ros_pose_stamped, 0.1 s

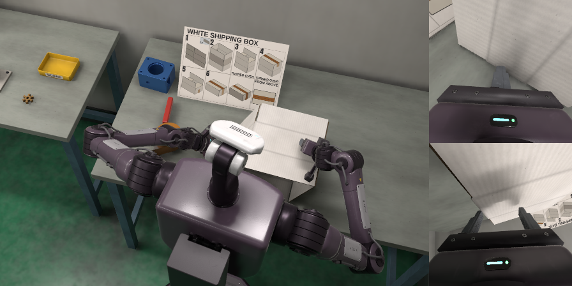R 526 -176 194, 64 22 -74, -7 97 23, 81. L 510 130 15, 45 -68 -58, -84 -55 0, 0. Base. Camera -483 -155 1639, 52 18 -84, 36 -93 3
right_pose: {position: {x: 0.5256, y: -0.1764, z: 0.1937}, orientation: {x: 0.006, y: 0.932, z: 0.121, w: 0.342}}
right_gripper: {position: 0.0806}
left_pose: {position: {x: 0.5102, y: 0.1300, z: 0.0152}, orientation: {x: 0.782, y: -0.422, z: 0.404, w: 0.217}}
left_gripper: {position: 0.0000}
base: {forward: 0.0000, left: 0.0000, turn_left: 0.000}

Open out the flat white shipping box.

right_pose: {position: {x: 0.5228, y: -0.1367, z: 0.1956}, orientation: {x: -0.004, y: 0.936, z: 0.112, w: 0.334}}
right_gripper: {position: 0.0800}
left_pose: {position: {x: 0.5094, y: 0.1224, z: 0.0144}, orientation: {x: 0.779, y: -0.424, z: 0.404, w: 0.223}}
left_gripper: {position: 0.0003}
